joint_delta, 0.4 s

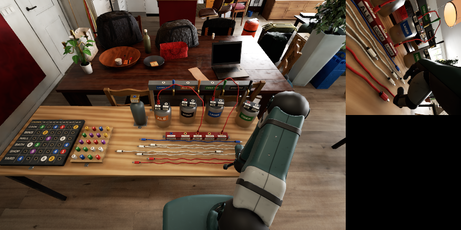R joints 32 60 131 -61 -30, 430 -239 87, 8 -41 -91, 98 -14 15, 15, tips 17 26 106, 17 68 108, 6 43 74. Torso joints 801. Base. Camera 18 172 949, 65 -1 -76, -1 -100 0

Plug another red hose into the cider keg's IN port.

R538571432520386501t500500500i500500500m500500500 B500500500
